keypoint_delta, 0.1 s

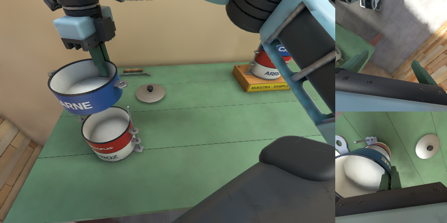R -155 197 323, 1 100 0, 25 -1 97, 3. L -419 150 -101, 0 100 0, -87 0 -49, 110. Base. Head -29 47. Camera 438, 0 74 68, 100 0 0

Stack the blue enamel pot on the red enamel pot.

R501502495501500503499500494 L500500500 B500500500 E501500
